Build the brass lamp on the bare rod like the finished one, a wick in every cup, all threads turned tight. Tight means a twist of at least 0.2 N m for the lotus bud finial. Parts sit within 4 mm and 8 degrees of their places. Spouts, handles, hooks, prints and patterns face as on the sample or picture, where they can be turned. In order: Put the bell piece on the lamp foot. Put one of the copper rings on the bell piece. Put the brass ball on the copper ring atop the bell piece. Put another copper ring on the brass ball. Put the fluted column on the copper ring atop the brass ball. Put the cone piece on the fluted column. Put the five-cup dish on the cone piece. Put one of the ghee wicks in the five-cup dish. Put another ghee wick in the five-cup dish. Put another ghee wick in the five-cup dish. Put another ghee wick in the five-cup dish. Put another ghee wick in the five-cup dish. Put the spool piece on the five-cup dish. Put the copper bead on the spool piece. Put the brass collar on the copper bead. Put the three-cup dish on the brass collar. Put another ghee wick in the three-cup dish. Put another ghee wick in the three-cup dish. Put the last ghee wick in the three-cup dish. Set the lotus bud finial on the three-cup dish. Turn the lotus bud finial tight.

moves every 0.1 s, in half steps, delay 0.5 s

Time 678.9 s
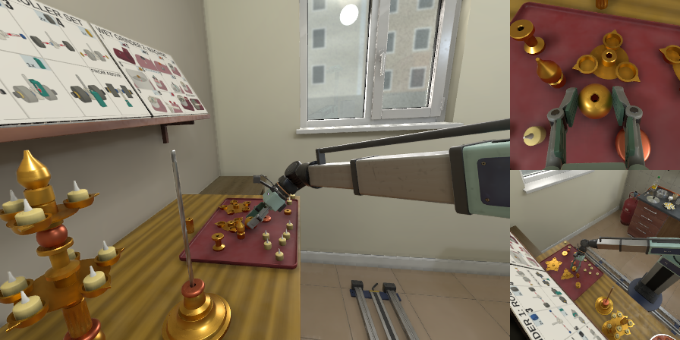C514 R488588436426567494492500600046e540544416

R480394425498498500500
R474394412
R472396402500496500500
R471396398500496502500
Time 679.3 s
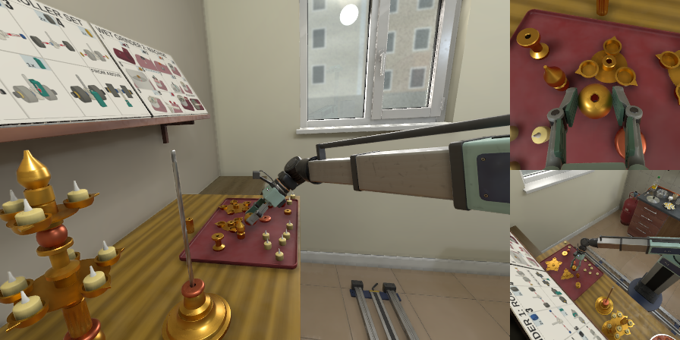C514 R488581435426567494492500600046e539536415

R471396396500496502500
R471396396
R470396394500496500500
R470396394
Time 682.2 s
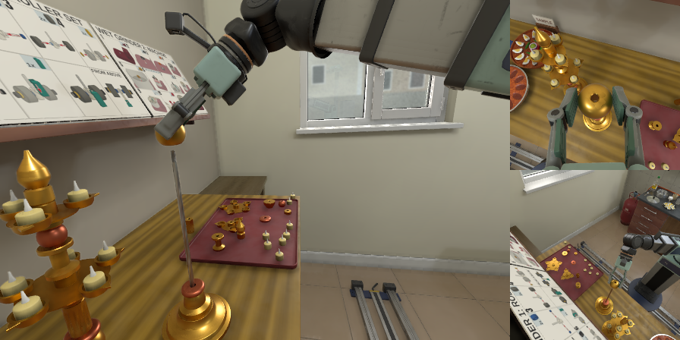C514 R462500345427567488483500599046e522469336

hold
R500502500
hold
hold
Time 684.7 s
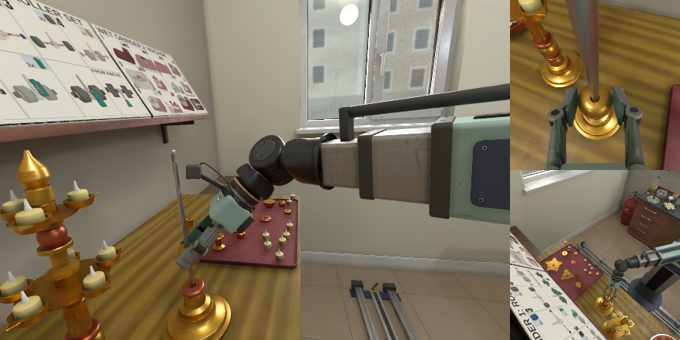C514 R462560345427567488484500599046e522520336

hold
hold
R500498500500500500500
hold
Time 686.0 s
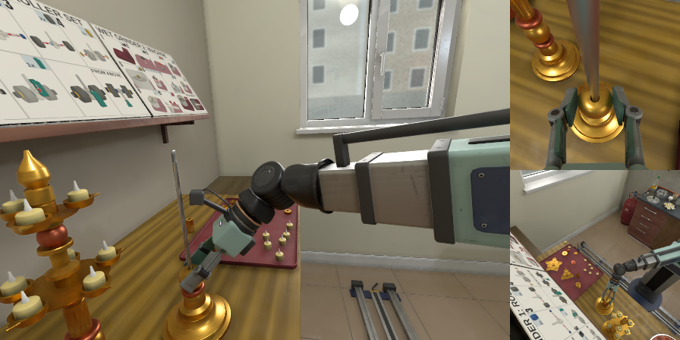C514 R462568345427567488484500599053e522525336

R519492504
R537480509
R553472516500500500497
R560474537
R560484562
R552498594
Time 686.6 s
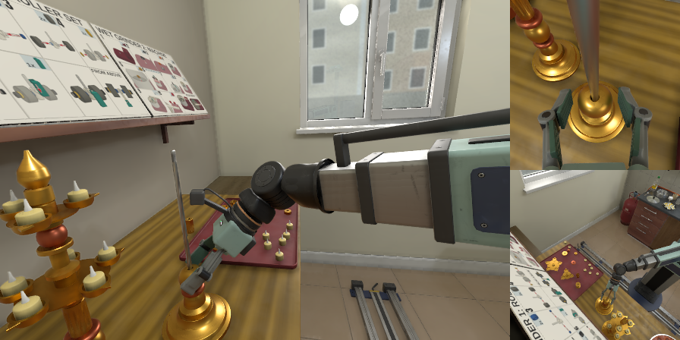C514 R463567345427567488484500599061e523525336

R545510617
R542518632
R539522635
R539524637
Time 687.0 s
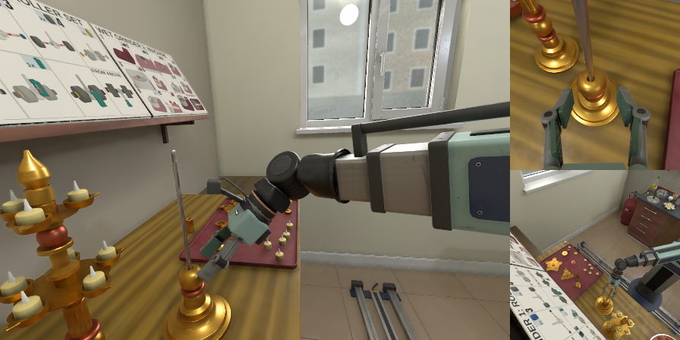C514 R472563350427567488484500599058e531522339

R539524635
R539524637
R539524635
R539524635
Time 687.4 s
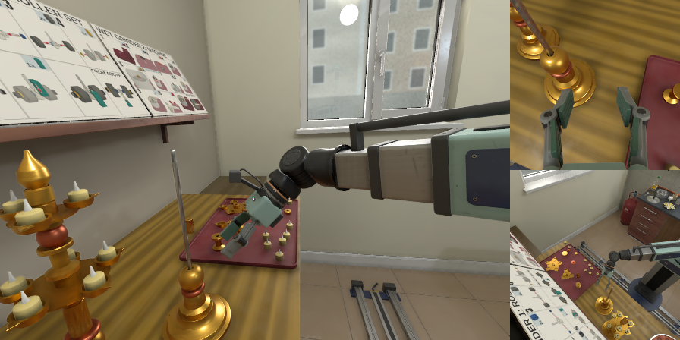C514 R479565370427567488484500599058e535524357

R539524635
R539524635
R539524637500500500500
R539524637
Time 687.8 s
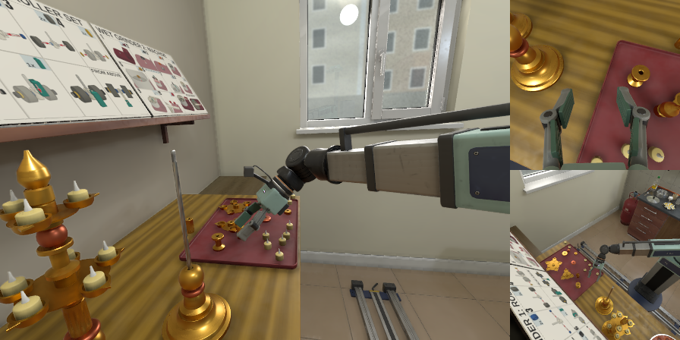C514 R485569392427567488484500599058e539527377

R540524639
R539526635
R537528629
R531532610
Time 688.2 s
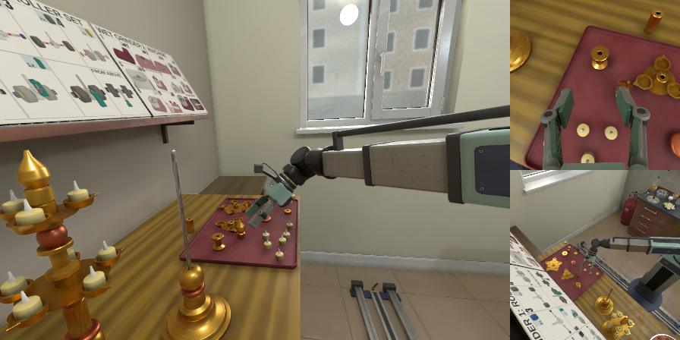C514 R491573414427567488483500599058e543531398

R526536590
R517532562
R511526536
hold
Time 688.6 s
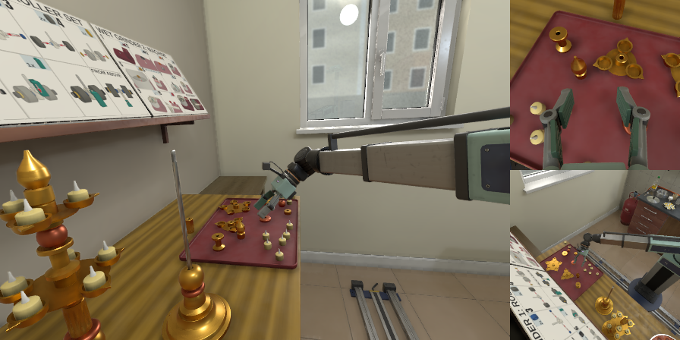C514 R498577436427567487483500599058e548535420

R501508506
hold
hold
hold
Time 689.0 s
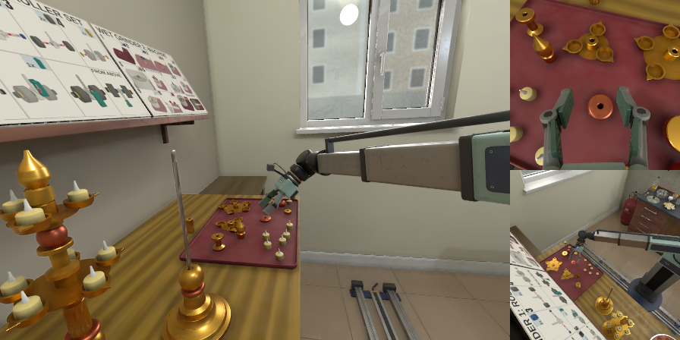C514 R501582448427567488483500599058e550540431

R498510499
R498522499
R498534499
R498540500
R498534500
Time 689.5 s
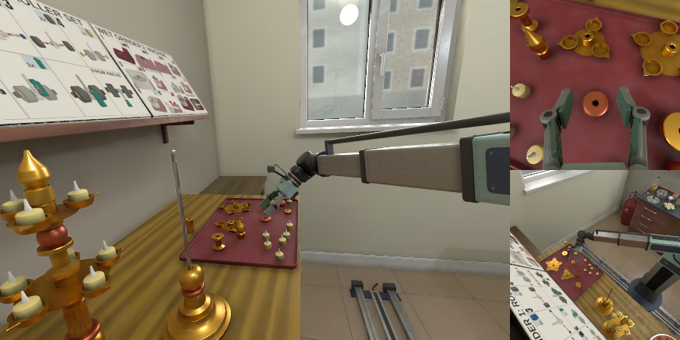C514 R501583449427567488483500599058e550541432

R498524500
hold
hold
hold
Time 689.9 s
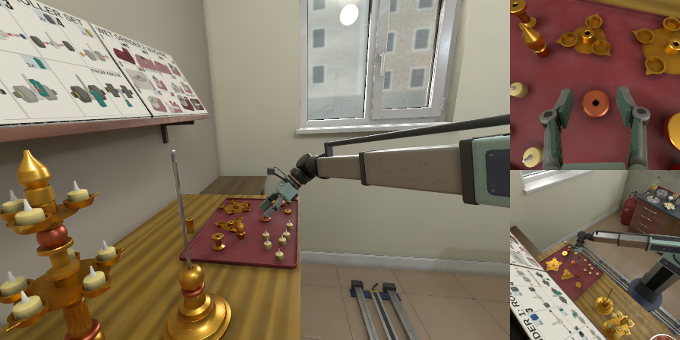C514 R501587448427567488483500599058e550545432

R500500500500500500476
hold
hold
hold
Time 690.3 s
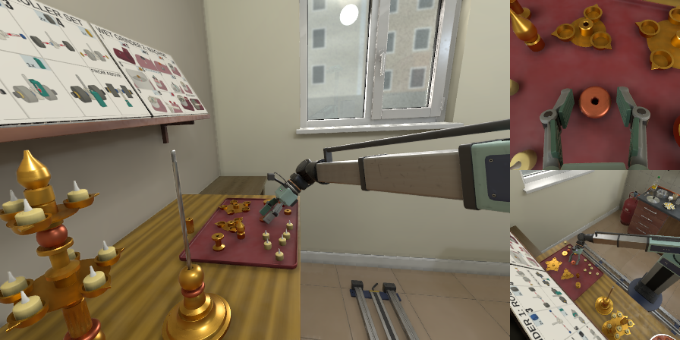C514 R501591448427567488483500599058e550547432

hold
hold
hold
hold
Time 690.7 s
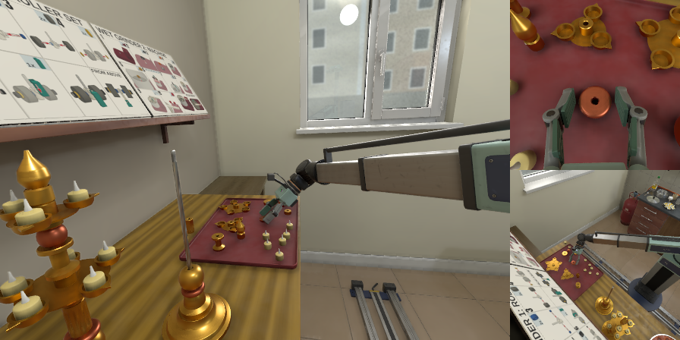C514 R501591448427567488483500599044e550547432

R500492500
R499482496
R494460485
R488440468
R480420443
R472408420
R467404405
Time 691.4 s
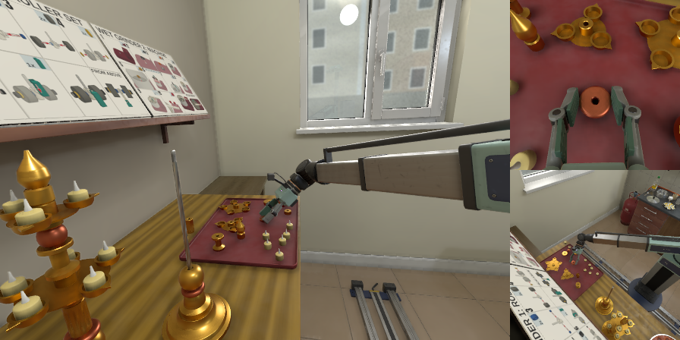C514 R501590448427567488483500599043e550546432

R463404400
R461406398
R460404396
R460404394
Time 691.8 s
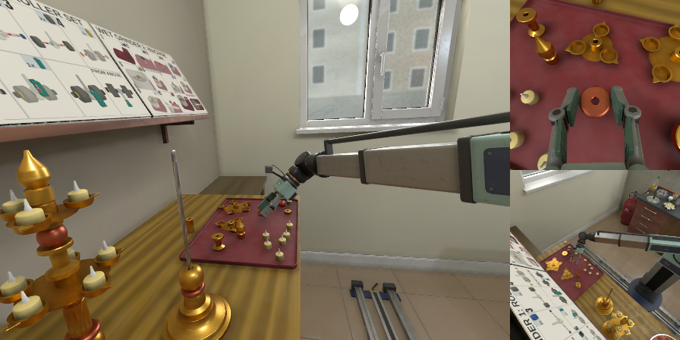C514 R498579441427567488484500599043e548536425

R460402394
R460404394
R460406396
R462404396
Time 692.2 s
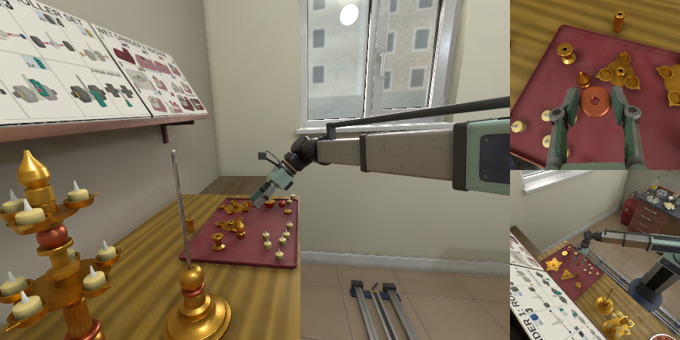C514 R492563425427567488484500599043e543523408

R462404396
R462404396
R460406396
R460406396
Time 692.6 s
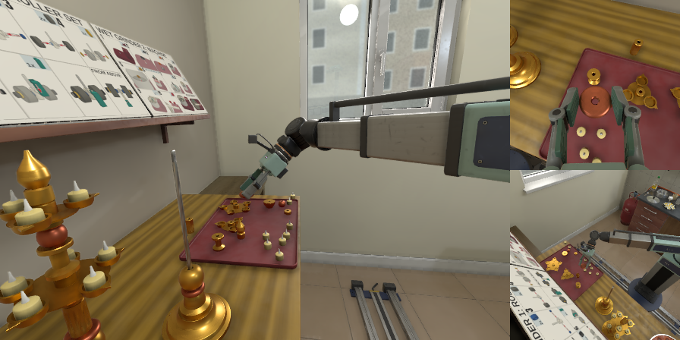C514 R485548407427567488484500599043e538509392

R460404396
R462404394
R460402394
R460404394
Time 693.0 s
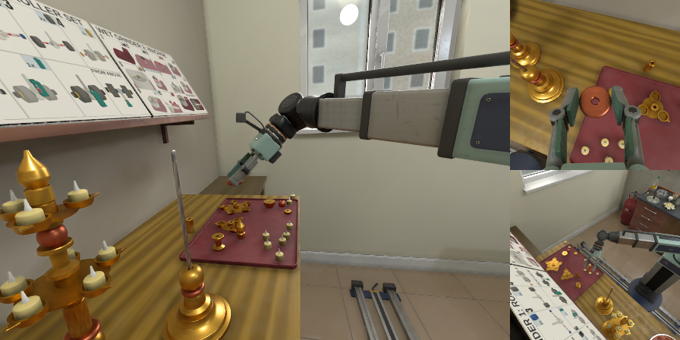C514 R479532391427567488484500599043e534496376

R461408398
R463418398
R463432400
R465460406
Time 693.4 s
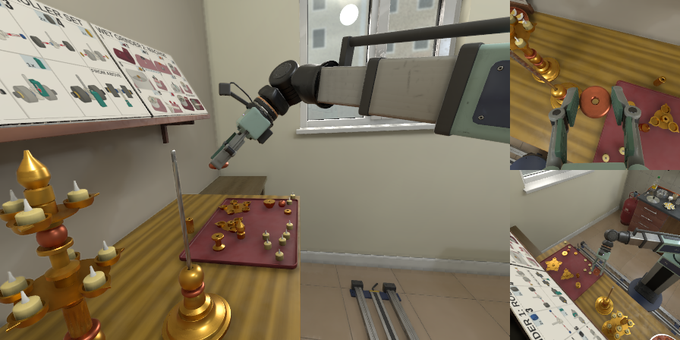C514 R473517374427567488484500599043e529483361

R470486419
R478504442
R487510464
R494508483500500500500
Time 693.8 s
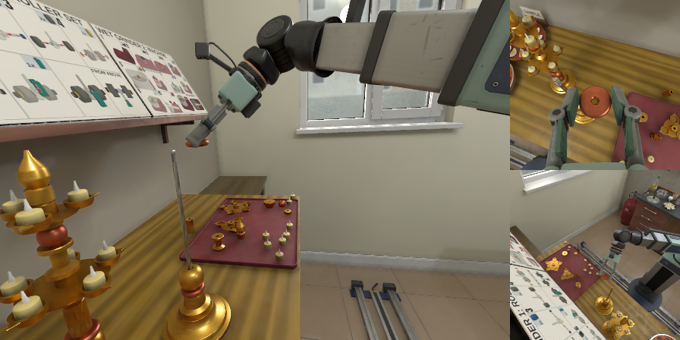C514 R467503357427567488484500599043e525472346

hold
hold
hold
R500504500
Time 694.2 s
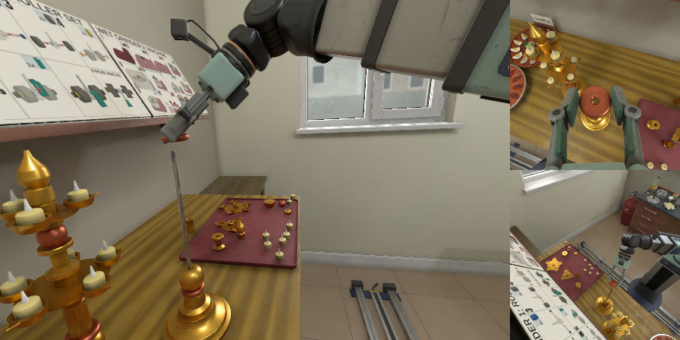C514 R462502346427567488483500599043e522471337

R500506500
R500512500
R500514500
R500516500
R500514500
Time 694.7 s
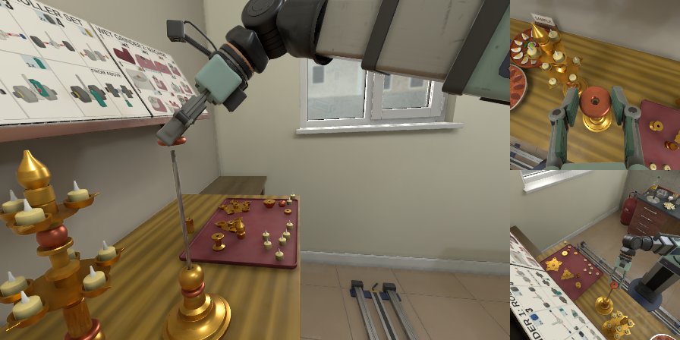C514 R462502345427567488483500599043e522472336

R500512500
hold
hold
hold
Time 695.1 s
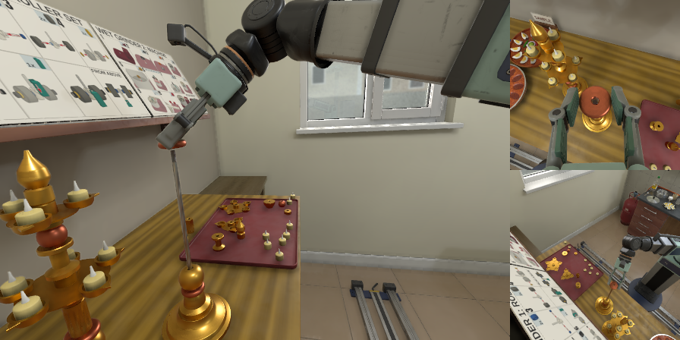C514 R462504345427567488483500599043e522473336

hold
R502512500
R502526500
R502550500
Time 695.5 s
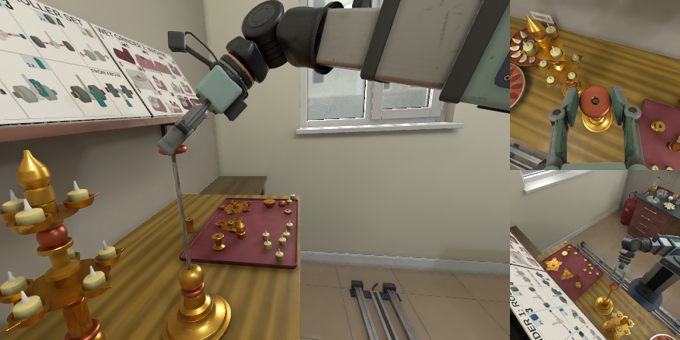C514 R462506345427567488483500599043e522475336

R500570500
R500588500
R500600500
R502606500
R502608500
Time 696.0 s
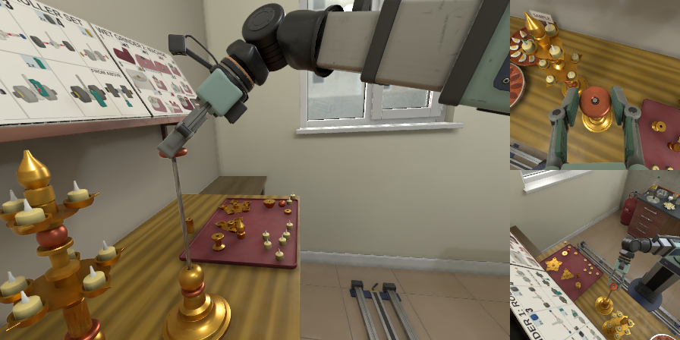C514 R462508345426567488483500599043e522478336

R502606500
R502606500
R502606500
R502606500
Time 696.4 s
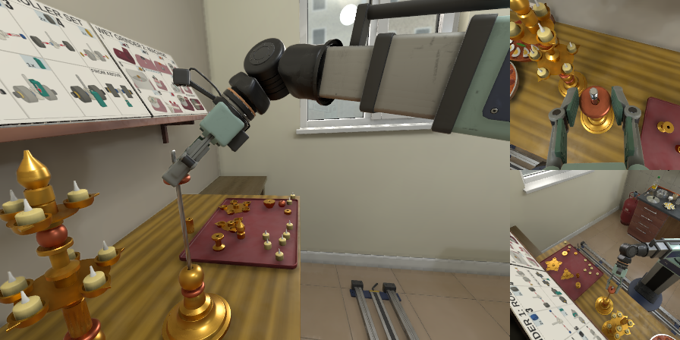C514 R462523345426567488483500599043e522490336

R500598500
R500586500
R500566500
R502546500
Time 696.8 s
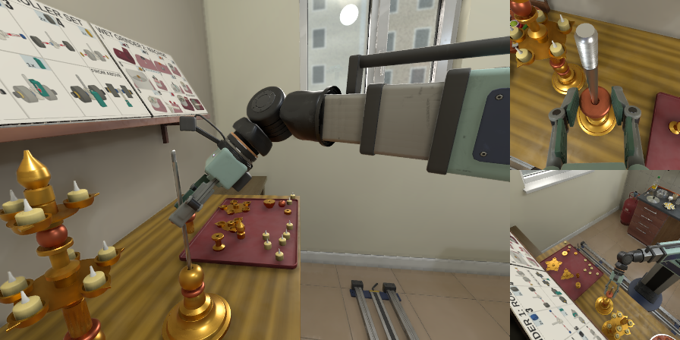C514 R462540345426566488483500599043e523505335

R502528500
R502514500
R500508500
hold
